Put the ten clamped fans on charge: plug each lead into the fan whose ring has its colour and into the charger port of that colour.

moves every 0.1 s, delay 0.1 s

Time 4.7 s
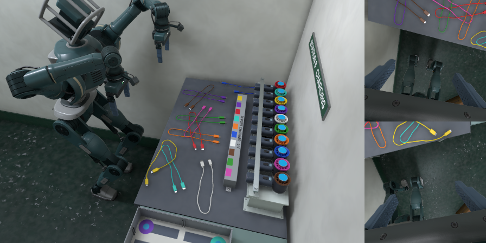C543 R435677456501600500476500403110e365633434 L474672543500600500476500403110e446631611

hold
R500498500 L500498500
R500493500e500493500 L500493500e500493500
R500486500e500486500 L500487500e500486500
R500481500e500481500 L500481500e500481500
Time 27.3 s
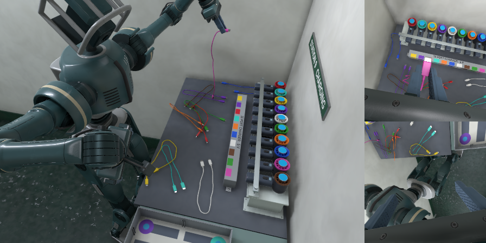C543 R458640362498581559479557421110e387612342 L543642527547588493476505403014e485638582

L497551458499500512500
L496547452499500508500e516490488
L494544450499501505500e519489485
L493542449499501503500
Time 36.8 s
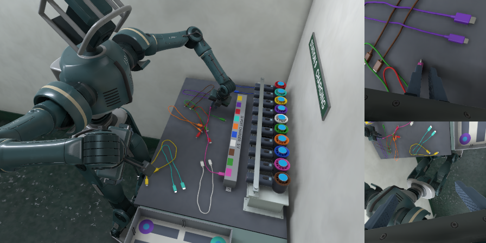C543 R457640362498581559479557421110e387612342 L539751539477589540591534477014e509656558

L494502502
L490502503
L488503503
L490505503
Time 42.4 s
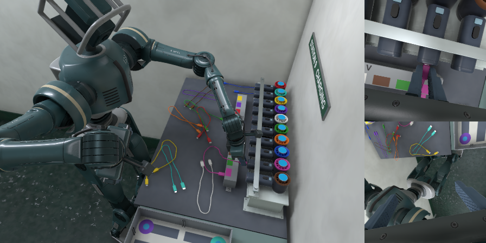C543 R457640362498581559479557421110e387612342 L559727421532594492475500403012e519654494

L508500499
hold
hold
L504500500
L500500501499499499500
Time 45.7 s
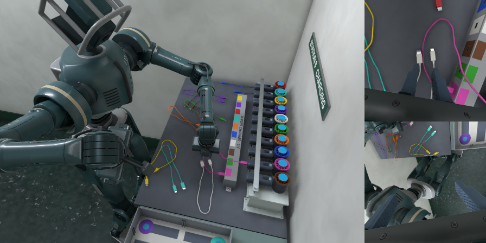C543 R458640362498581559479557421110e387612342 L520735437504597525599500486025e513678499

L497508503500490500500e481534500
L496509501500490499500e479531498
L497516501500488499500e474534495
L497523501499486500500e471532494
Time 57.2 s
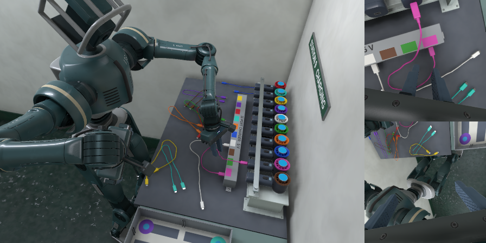C543 R458640362498581559479557421110e387612342 L530724424519596477423500436024e522656511

L474501434498527498500e492505448
L475509438497527499500e488509450
L477522443497527499500e483517454
L482537457497524499500e481526463
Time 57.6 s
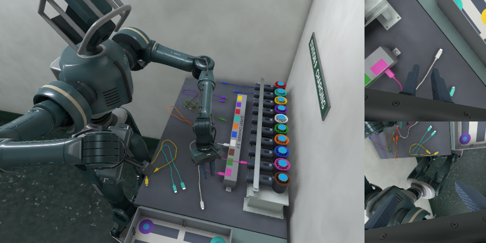C543 R458640362498581559479557421110e387612342 L518728397509594469404500472024e516660488

L490546476498519499500e483528478
L497543491498512500500e488524489
L500531499499505500500
L501517501
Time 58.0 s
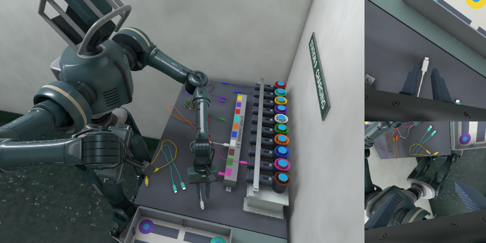C543 R458640362498581559479557421110e387612342 L515745391503594465400500492024e510670481

hold
hold
L501501501500500500500
hold
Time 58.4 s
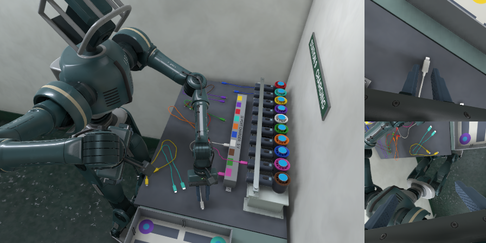C543 R458640362498581559479557421110e387612342 L515746391503594465400500491024e510671481

L500500500
L499503499
L499509497
L499515496
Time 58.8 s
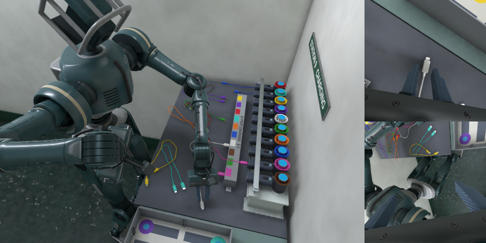C543 R458640362498581559479557421110e387612342 L515748390503594465400500491024e509672481

L498516496501501500500
L499514498
L499510499
L500505500500500500476
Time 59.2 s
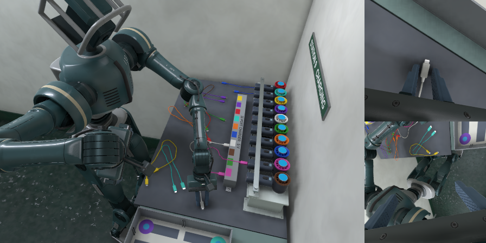C543 R458640362498581559479557421110e387612342 L514754389502594466400500492024e506675478

hold
hold
hold
hold
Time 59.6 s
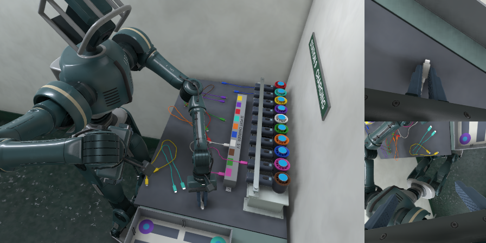C543 R458640362498581559479557421110e387612342 L514754389502594466400500492012e506676478

hold
L500495505
L500487509500499500500
L500469512500497500500
L500454514500493500500e520473520
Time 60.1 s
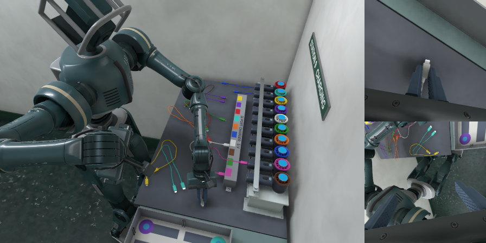C543 R458640362498581559479557421110e387612342 L514748393503594466400500490012e510672483

L504447519500488500500e521467523
L510449526500483501500e519469528
L518461539500481501500e517477537
L525476551500480500500e515482548
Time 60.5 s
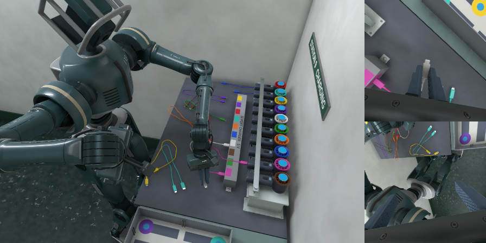C543 R458640362498580559479558421110e387612342 L518729401510594467404500472012e517662491

L528488558500479500500
L529494560500479501500
L529498560501479501500
L528500560501479500500e498494548
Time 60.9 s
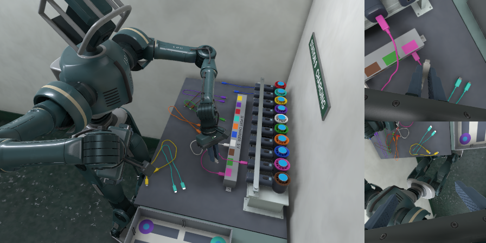C543 R458640362498581559479558421110e387612342 L530724426519594471417499444012e522657513

L528500560500480500500
L529500559500480500500
L529501560500479500500
L529500560500479500500e487495539
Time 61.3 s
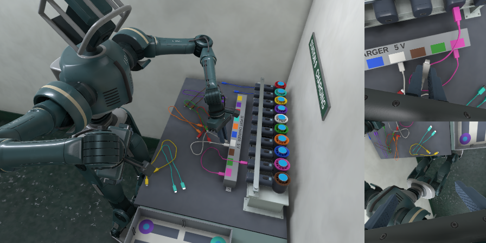C543 R458640362498581559479558421110e387612342 L543724452527594479439500421012e520655534

L528500559500480500500e486492536
L529501558500480500500
L530503555501483500500
L531504548501487500500
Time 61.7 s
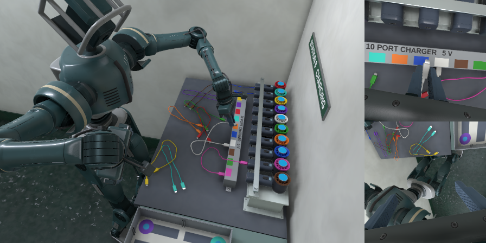C543 R458640362498581559479557421110e387612342 L557724480532594489468500405012e512653554

L531506530500492500500
L530508512500496500500
L522507500
L514503497
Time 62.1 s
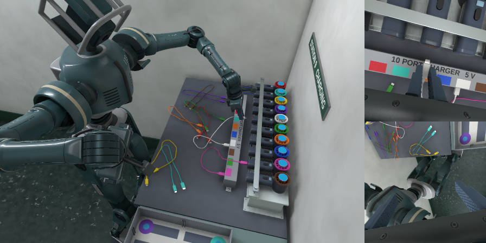C543 R458640362498581559479557421110e387612342 L569727488533594491475500403012e512654555

L506500498
L502500500
hold
hold
L503500499
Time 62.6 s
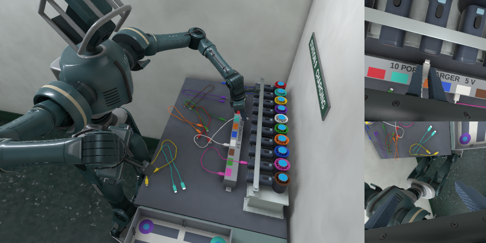C543 R458640362498581559479557421110e387612342 L571727488533594491475500403012e513654552

L506500499
L506500499
L504499499
L504499499
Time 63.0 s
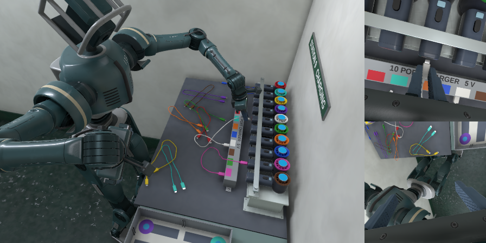C543 R458640362498581559479557421110e387612342 L573727487533594491475500403012e514655551

L506500499500500499500
L507500499
L509500499
L510500498499500498500
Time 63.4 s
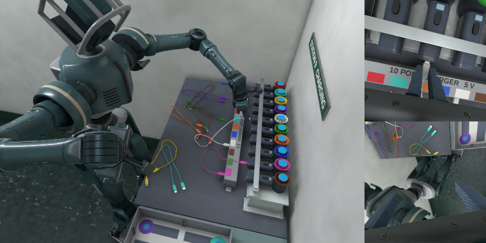C543 R457640362498581559479557421110e387612342 L574727487533594492475500403012e514655550

L510501498
hold
hold
hold
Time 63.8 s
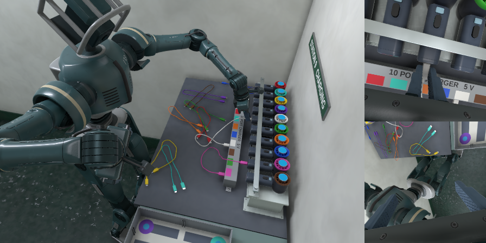C543 R457640362498581559479557421110e387612342 L575727487533594491475500403012e514655549

L504500499500500499500
L500500500e500497501
L499500500e501496500
L499500500500500500500
hold
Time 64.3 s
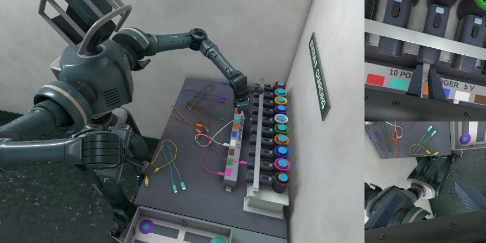C543 R458640362498581559479557421110e387612342 L575727487534594492475500403012e514654550

hold
L500500500500500500510
L500500500500500500507
hold
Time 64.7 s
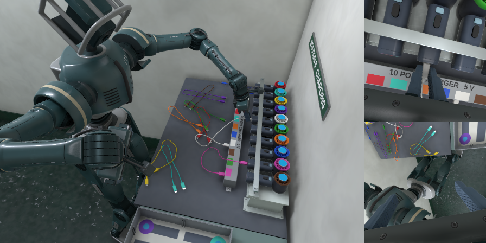C543 R458640362498581559479557421110e387612342 L575727487533594492475500403022e514654550

hold
L499499500
L496492502
L492485507
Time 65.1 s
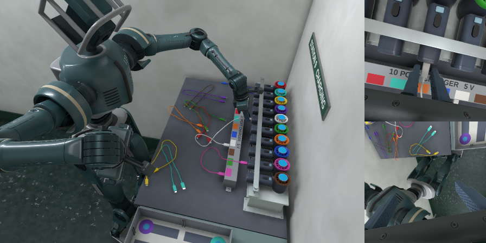C543 R458640362498581559479557421110e387612342 L575727487533594492475500403019e514654550

L479485521500503500504
L467490535500506501500
L461498544500509501500
L459509545500513501500
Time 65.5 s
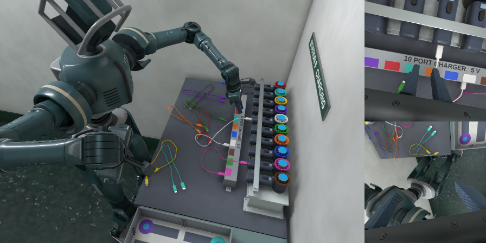C543 R458640362498581559479557421110e387612342 L565721498533594490470500405023e508651561

L463525541500514501500
L470538534501514500500
L481546521501512500500
L492545509500508501500
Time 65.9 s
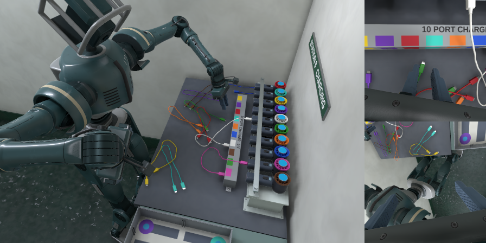C543 R457640362498581559479557421110e387612342 L550736515529594483449500414023e492651577

L498534502500504501500
L499521501
L500510500
L500503500500500500500
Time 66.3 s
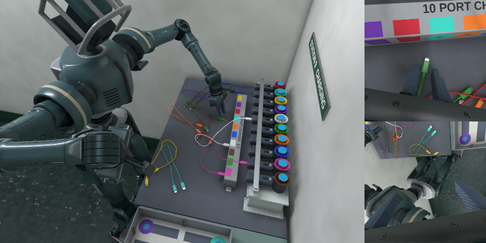C543 R458640362498581559479557421110e387612342 L549747516528594482446500416023e494654575

hold
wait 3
L500499500
hold
hold
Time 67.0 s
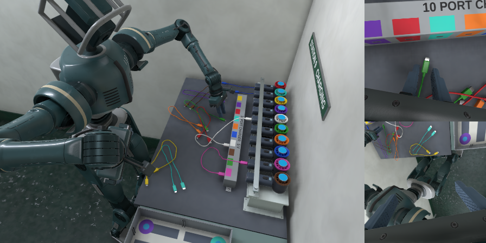C543 R458640362498581559479557421110e387612342 L549747516528594482446500416023e494654575

hold
L501507498e505500496
L502513497e508502493
L502516497
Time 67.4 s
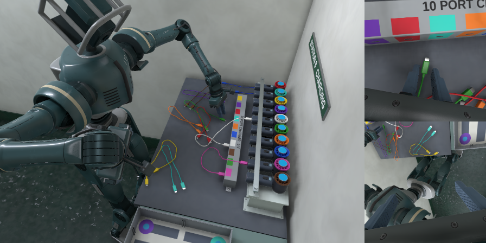C543 R458640362498581559479557421110e387612342 L549749515528594482446500416023e496654574

L501516499
L500512499
L500507500500500499477
L500503500
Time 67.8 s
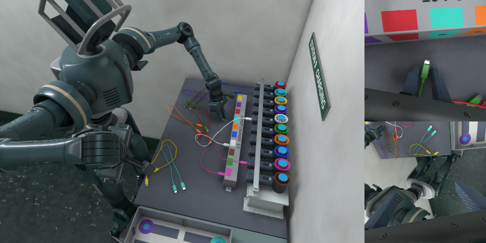C543 R458640362498581559479557421110e387612342 L550754515528594482446500416023e497656572

hold
hold
hold
hold
L497495503
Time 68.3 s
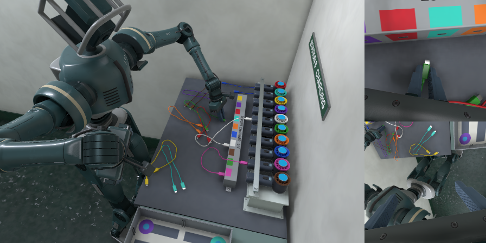C543 R457640362498581559479557421110e387612342 L550754514528594482446500416012e497657572

L493486506
L488468508
L485453510500499500500
L484443511500498501500
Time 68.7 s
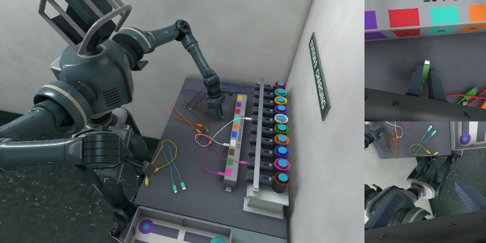C543 R458640362498581559479557421110e387612342 L547747517529594482446500416012e493653576

L485438511500497501500
L486435510500496500500
L486435509500496500500
L487435509500497501500e473496511
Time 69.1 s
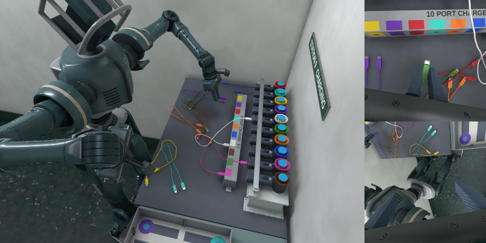C543 R458640362498581559479557421110e387612342 L540721521530594483450500413012e478646586

L488435509500497501500e478500509
L490434507500496500500e486502505
L491434506500496500500
L493434505500496501500
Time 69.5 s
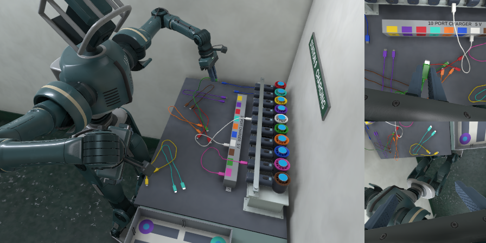C543 R458640362498581559479557421110e387612342 L535689526531594485455500410012e468645590

L495433504500497500500
L497432502500497498500
L498432501500496495500
L500432500500496489500
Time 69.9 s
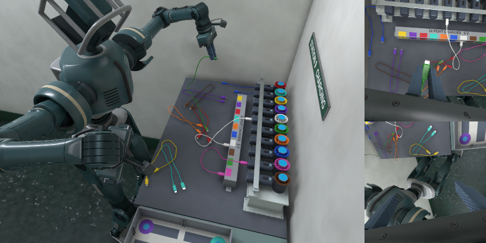C543 R458640362498581559479557421110e387612342 L533660527534593487460502408012e476643587

L501431500501496484500
L501431499501496482500
L502433498500497481500e523483485
L502444498500497483500e513480490
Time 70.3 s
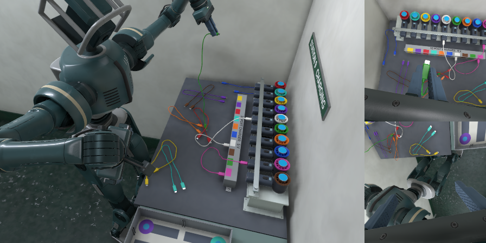C543 R458640362498581559479557421110e387612342 L533630527555583490467511406012e486638581

L501455499500498486500e505480494
L501461499500498487500e502481495
L501457499500498486500e503481494
L501445499500497483500e506477490
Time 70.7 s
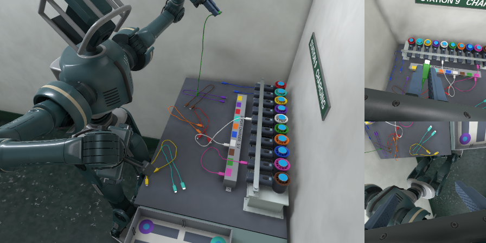C543 R458640362498581559479557421110e387612342 L534610527572569492473517405012e488629578

L501436498499497482500e506470486
L501432496498498485500e505465483
L500436489497499490500e504461479
L497443476495500495500e504458473
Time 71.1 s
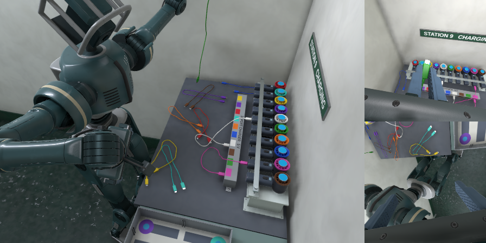C543 R458640362498581559479557421110e387612342 L534583525586551493481520404012e490614571

L494461461492502498500e504465473
L490490447489504500500
L489516442488504501500
L489531444488505502500
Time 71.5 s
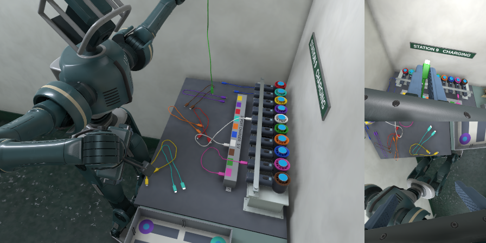C543 R457640362498581559479557421110e387612342 L530571507587547484478508403012e493604561

L489538446489505504500e509503493
L488540446491505507500e504498493
L488540446493505509500e506494487
L488540446494504512500e512493479
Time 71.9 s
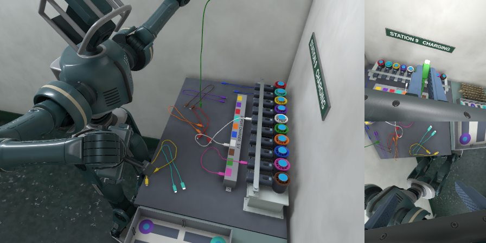C543 R458640362498581559479557421110e387612342 L525587484582550472473492404012e496604557

L489541446496503514500e515492472
L490541446498503515500e515493466
L489540447500503515500e515493462
L489539447502502514500
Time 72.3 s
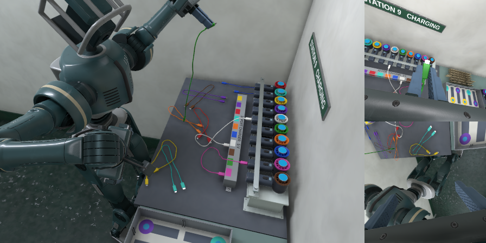C543 R458640362498581559479557421110e387612342 L521603463571562467471482406012e501601547

L490540448503502513500
L492545450506502513500
L497550457508501513500
L504556468511500513500e513513462
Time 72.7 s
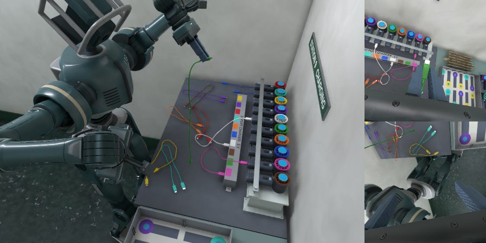C543 R458640362498581559479557421110e387612342 L516624438554579471473483405012e509601521

L511560483512500513500e513519474
L519561500512500512500e515525489
L525559514510500510500e516529505
L528555525507500507500e514530519
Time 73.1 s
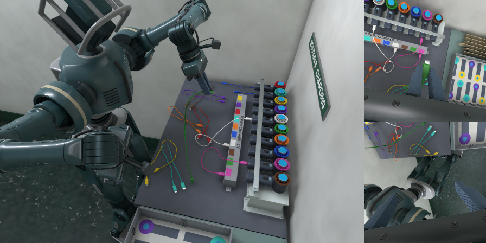C543 R458640362498581559479557421110e387612342 L520647432540591485475495403012e513608514

L529552531504500504500e512533527
L529551532e510536532
L530550532e505531534
L530549533
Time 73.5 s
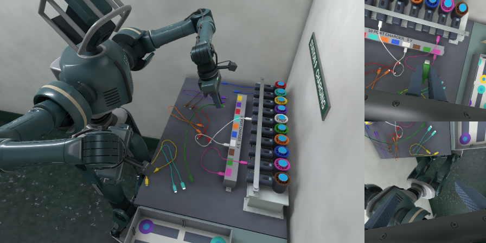C543 R458640362498581559479557421110e387612342 L534673446533594491475500403012e519625528

L529549533
L529550532
L530550531
L530551531e495520520
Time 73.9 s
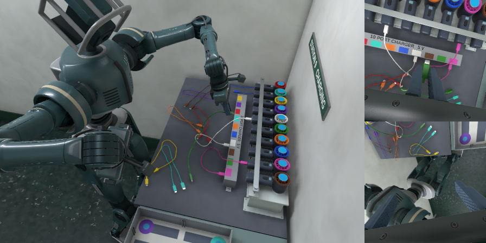C543 R458640362498581559479557421110e387612342 L546692458533594491475500403012e519635538

L529551528
L528549523
L526545516
L523538506
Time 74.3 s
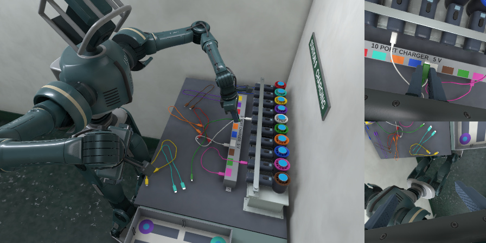C543 R458640362498581559479557421110e387612342 L560717471533594491475500403012e517646544

L516526498
L507512497
L502502499
hold
